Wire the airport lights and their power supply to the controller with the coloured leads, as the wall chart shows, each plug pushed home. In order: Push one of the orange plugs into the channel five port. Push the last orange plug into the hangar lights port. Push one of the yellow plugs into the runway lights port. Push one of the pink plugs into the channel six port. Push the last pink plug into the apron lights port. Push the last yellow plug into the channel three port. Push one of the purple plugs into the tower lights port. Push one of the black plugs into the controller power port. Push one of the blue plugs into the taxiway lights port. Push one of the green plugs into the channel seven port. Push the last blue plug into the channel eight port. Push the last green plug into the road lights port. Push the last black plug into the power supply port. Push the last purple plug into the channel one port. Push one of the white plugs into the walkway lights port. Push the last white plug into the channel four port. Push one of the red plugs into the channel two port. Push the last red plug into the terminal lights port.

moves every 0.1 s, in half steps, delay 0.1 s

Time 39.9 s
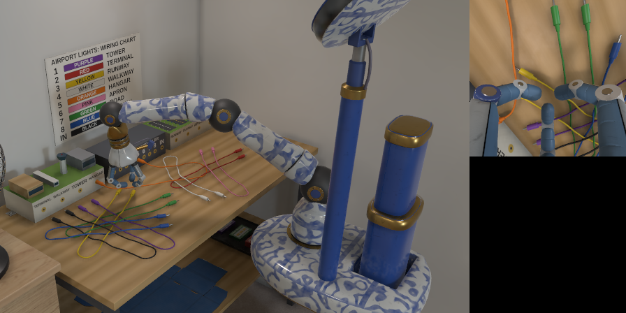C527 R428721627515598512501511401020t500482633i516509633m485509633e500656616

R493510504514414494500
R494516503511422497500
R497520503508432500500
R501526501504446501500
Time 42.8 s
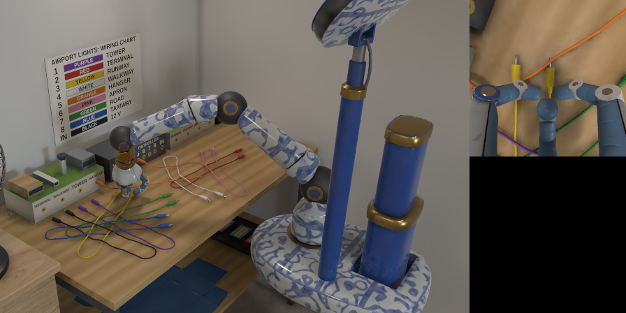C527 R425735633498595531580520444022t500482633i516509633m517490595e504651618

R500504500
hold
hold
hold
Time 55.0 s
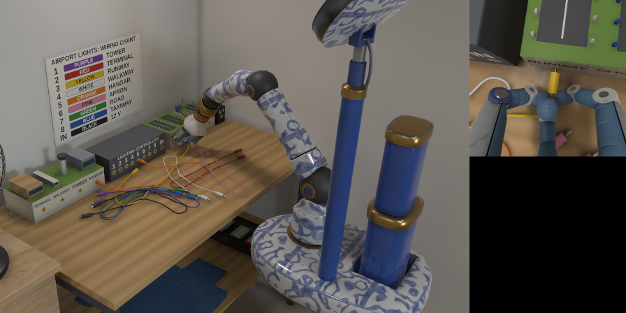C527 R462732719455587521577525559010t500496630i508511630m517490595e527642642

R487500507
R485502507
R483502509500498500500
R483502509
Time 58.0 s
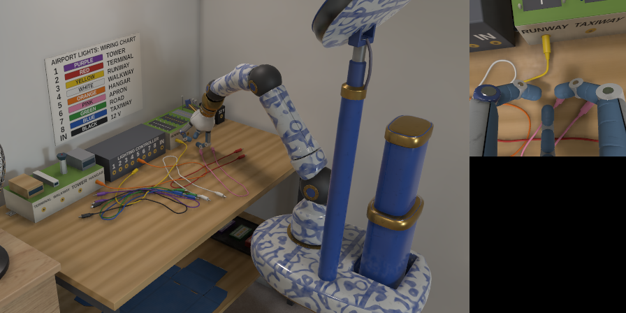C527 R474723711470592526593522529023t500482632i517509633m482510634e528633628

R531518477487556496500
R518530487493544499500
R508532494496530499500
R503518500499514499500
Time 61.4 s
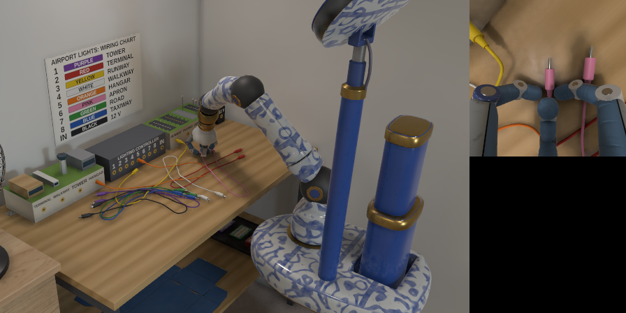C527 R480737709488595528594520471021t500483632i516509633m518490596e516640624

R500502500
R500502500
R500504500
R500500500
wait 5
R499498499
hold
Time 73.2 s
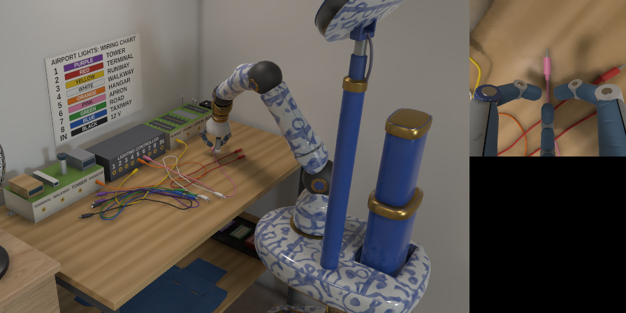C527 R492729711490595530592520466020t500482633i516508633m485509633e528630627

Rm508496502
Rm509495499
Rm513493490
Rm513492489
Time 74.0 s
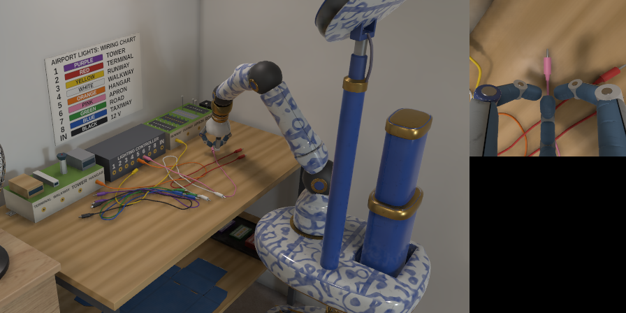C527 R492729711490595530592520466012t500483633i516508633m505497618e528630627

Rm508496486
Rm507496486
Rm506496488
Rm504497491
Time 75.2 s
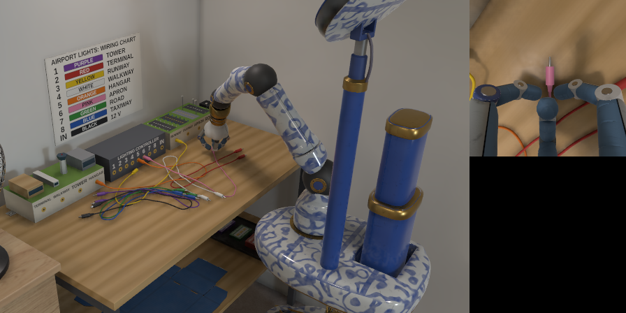C527 R490734714490595529592520466022t500482633i516508633m518489595e525633630

R500512500
hold
hold
hold
R500500500
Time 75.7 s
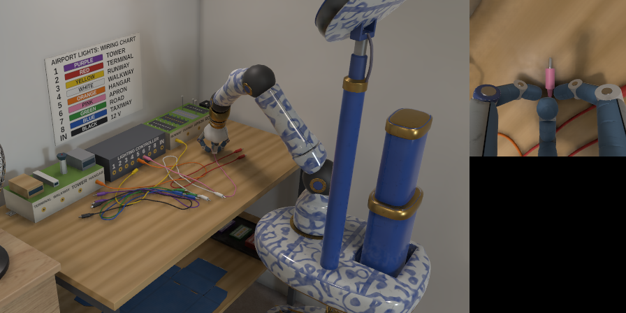C527 R490736714490595530592520466022t500482633i516508633m518489595e524635632

R500502500
R500504500
R500504500
R501504501
hold
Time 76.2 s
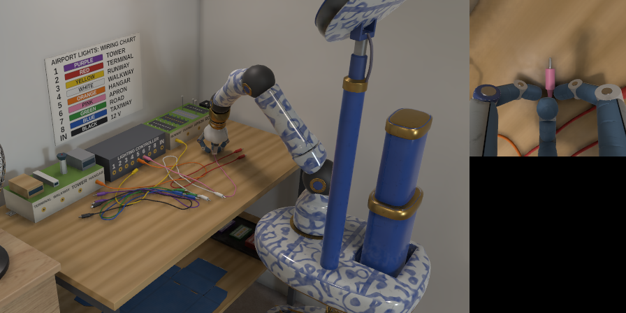C527 R490737714490595530592520466022t500482633i516508633m518489595e524635632

R500502500
R500504500
R500500500
hold
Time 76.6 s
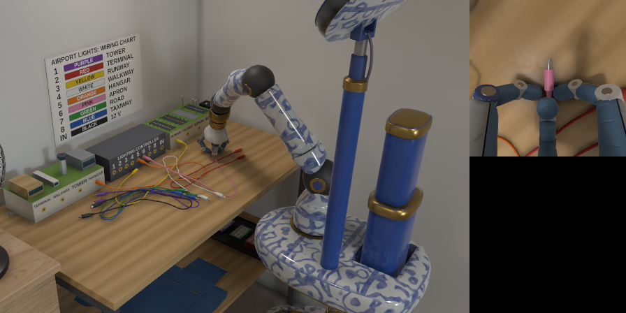C527 R490738714490595530592520466021t500482633i516508632m518489595e523635632

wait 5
R500498500
hold
hold
hold
Rt500502502i498499501
Ri496499498
Rt500505499
Rt500506498i496498498
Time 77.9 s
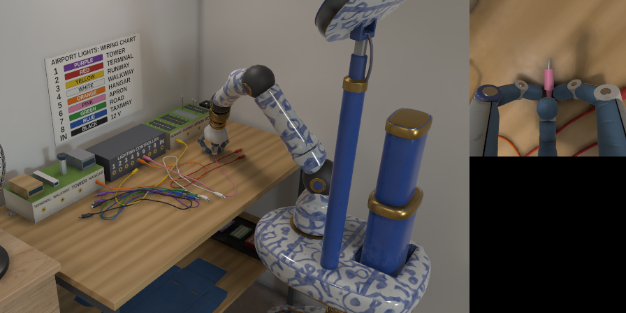C527 R490737714490595530592520466020t500484634i514508633m518489595e523635632

Rt500506497i497498498
Rt500506497i497498499
Rt500506497i497498498
Rt500506497i497498498
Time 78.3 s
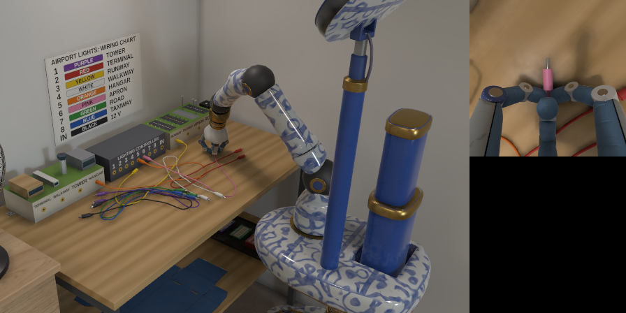C527 R490737714490595530592520466013t500490632i511506631m518489595e524635632

Rt500506497
Rt500506497
hold
Rt500506497
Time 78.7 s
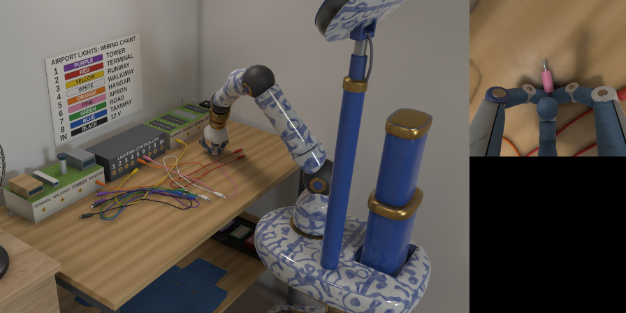C527 R490737714490595530592520466011t500494631i510508631m518489595e524635632

R500496500
R501476501500492500500
R504456510503482500500
R512450539506462497500
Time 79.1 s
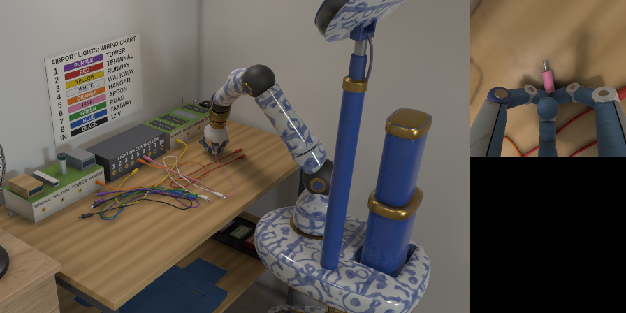C527 R490736714489595529592520468010t500495631i510509631m518489595e524634632

R519458572513444496500
R527474596524432504500
R524490601530430515500
R507506596524438515500
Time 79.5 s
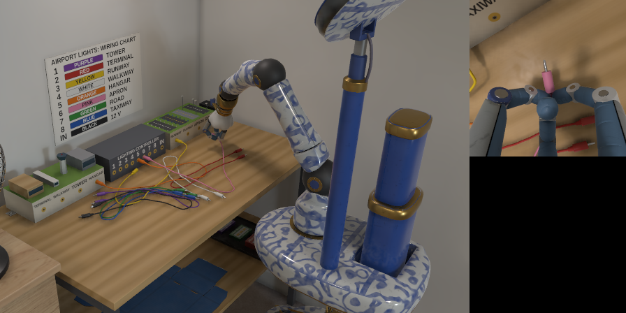C527 R493727727479592532598520504010t500496631i510509631m518489595e534631640

R483518584513450510500
R464524560501464501500
R464522540496476496500
R475514517496488496500
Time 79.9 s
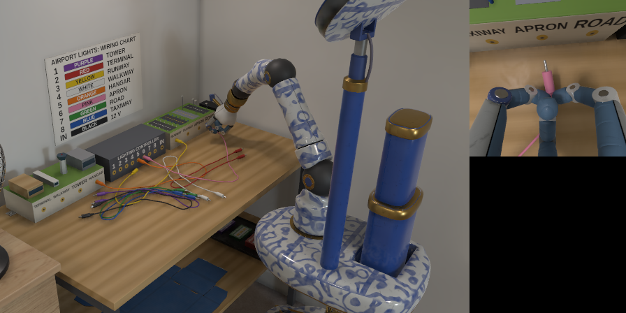C527 R491730744463588530588523541010t500496631i510509631m518489595e541638657

hold
R499500499
hold
hold
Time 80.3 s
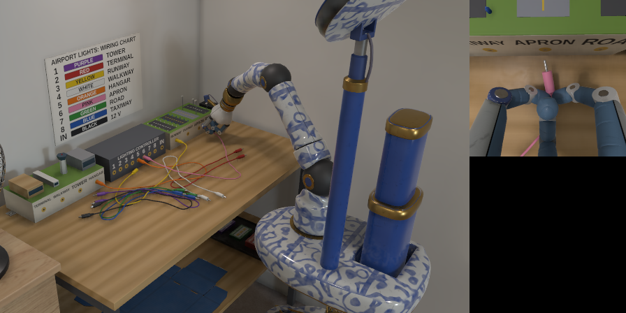C527 R488732746463589526586522545010t500496631i510509631m518489595e538643661

hold
hold
R494502503499502499500
R490506507497502497500
R487508507497502494500
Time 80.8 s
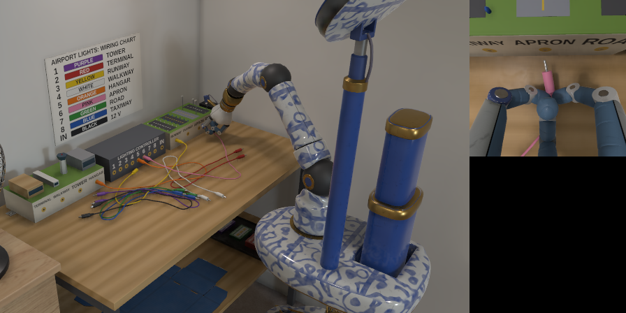C527 R488732747463589526587523545010t500496631i510509631m518489595e538643661

R490506507499504496500
R490502504
R492500506500500500500
R492494503504496504500
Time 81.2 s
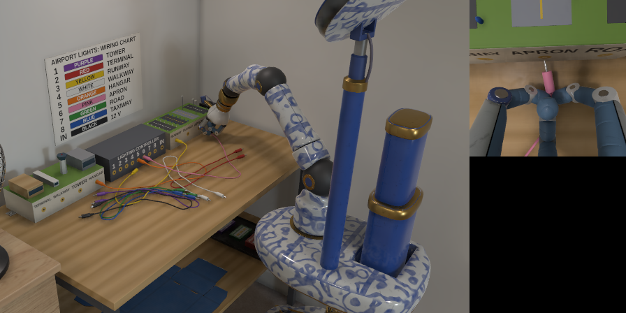C527 R485734748466591525588521543010t500496631i510509631m518489595e535646662

R491490497506492508500
R493488496507488510500
R493492499507488510500t500503498i498496499
hold
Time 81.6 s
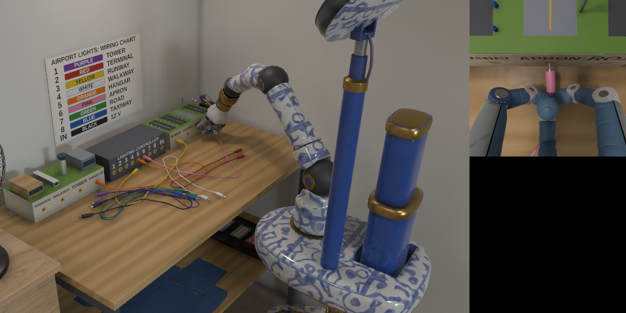C527 R484732748461588527585523548010t500496631i510510631m518489595e537645662

Ri499495499
hold
hold
R496498501499494501500t500502498
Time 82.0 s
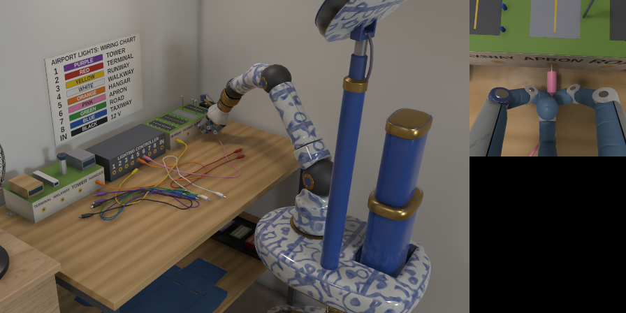C527 R483732748458587527583524551010t500496631i509511631m518489595e539644663

R493498504500484500500
R490500507500478500500
R489500506500478500500
R489502506501484501500
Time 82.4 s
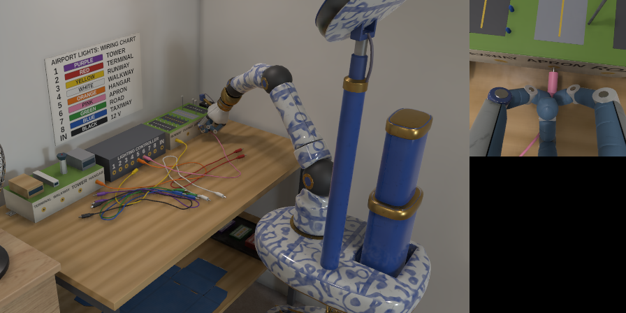C527 R482732748456587523578525558010t500496631i509511631m518489595e540646665

R487500507
R485502507
R483502506
R482502507
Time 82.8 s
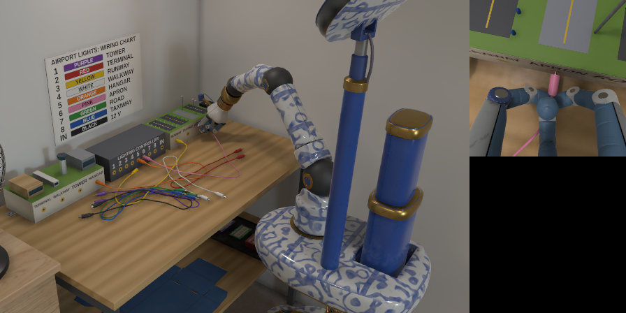C527 R481732749454586520574525563010t500496630i507512629m518489595e540648667

R483502509
R487500507
Rt500502499i501496501
R489500506
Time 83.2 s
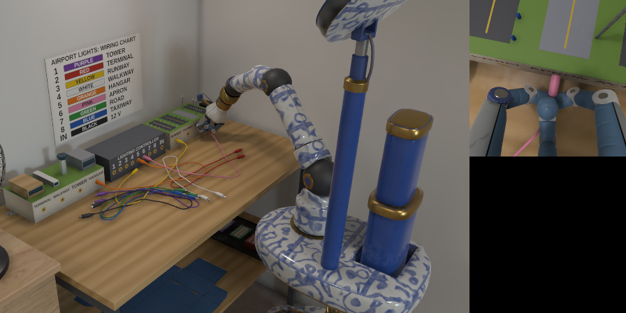C527 R480732749454586520574525563010t500496630i506512629m518489595e540649667

R493500504
R499500501
R501500499
R506500497499502499500
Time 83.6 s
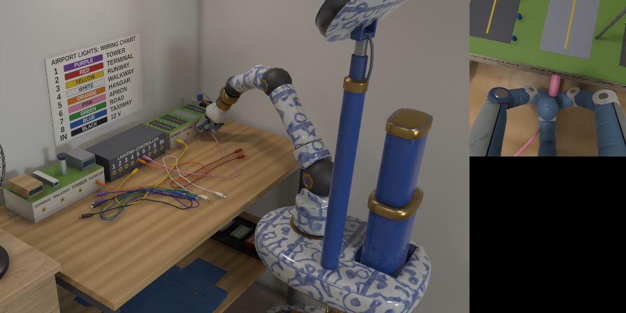C527 R480732749454586520574525563010t500496630i506512629m518489595e540648667

R507500496499504499500
hold
Ri499497499
R501500499i498497498
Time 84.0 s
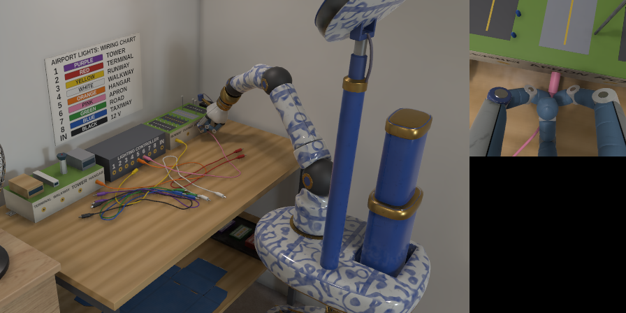C527 R481732749454586521575525562011t500495631i509511631m518489595e540647666

hold
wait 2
Rt500491502i501497502m479512532
R504498496t500484502i506499502m469518536
R514480486500502500500t500482502i507499502m472517529
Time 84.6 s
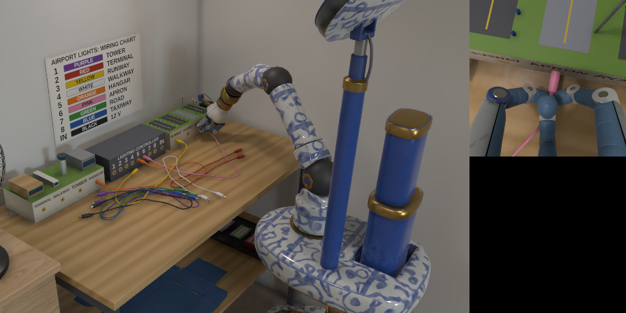C527 R482732749455587521575524562008t500492632i510510632m512493610e540647666

R519460469499504501500t500492501i507498501m477514515
R505454438500504503500t500501500i505497500m485509507
R477462411501504504500i501499500m493503504
R450474396501506504500i499501500m499500501
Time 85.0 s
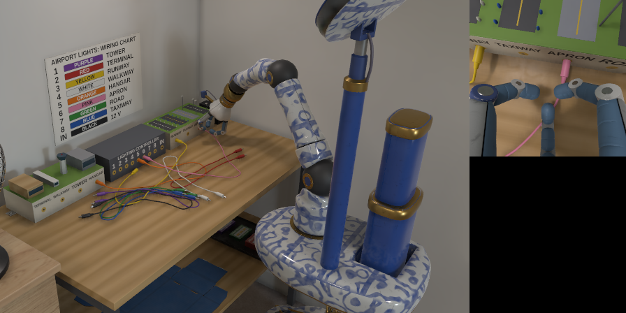C527 R483725739454586522576526560022t500481633i517508633m484510633e543639660

R438484392501506504500
R429492392501504504500
R429494392503504506500
R428494394503504506500
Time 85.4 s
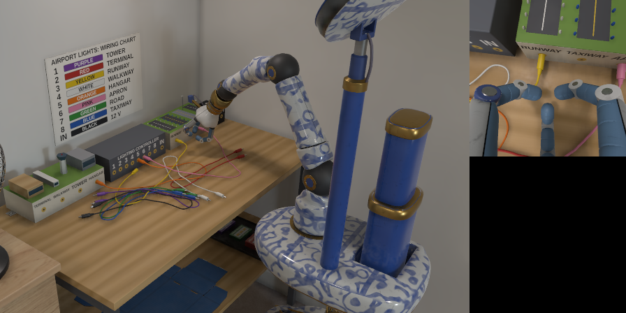C527 R470721717451583526577528557020t500483633i516509633m485509633e542630645

R429494392503504506500
R426496392501504504500
R428498391503506506500
R426500392503506506500
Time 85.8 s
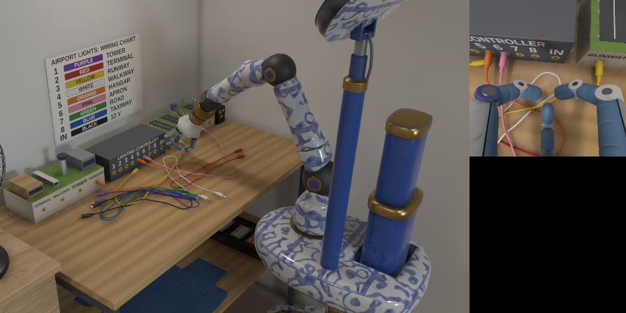C527 R454720695449581529578530555020t500483633i516509633m485509633e538626632

R429500392504504504500
R428500394504504504500
R428502394504504507500
R426504395504504507500
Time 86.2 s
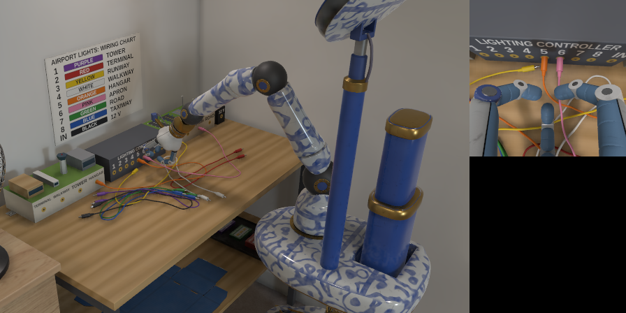C527 R439720673447578533579531553020t500483633i516509633m485509633e530627616

R424508404503506506500
R421514429504506504500
R424524460504506504500
R436528494503504503500
